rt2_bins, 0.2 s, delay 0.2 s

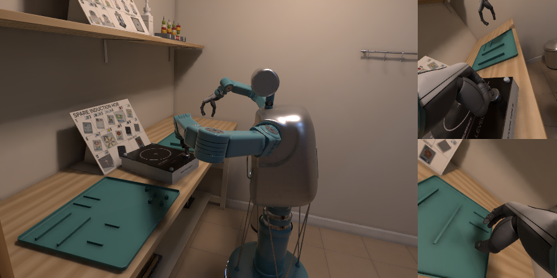R 501 -319 173, 0 0 -100, 99 -17 0, 46, tips 15 17 124, 24 78 126, 6 78 125. L 453 164 96, -4 -17 -98, -52 84 -13, 0, tips 21 -44 80, 17 -47 124, 6 -44 75. Base. Camera 57 1163 529, 26 -91 -32, -95 -30 6

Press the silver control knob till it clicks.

0 128 128 128 128 128 128 133 128 128 128 128 128 128 128 128 128 128 128 124 128 128 128 255 128 128 128 128 127 129 128 128 128 128 128 128
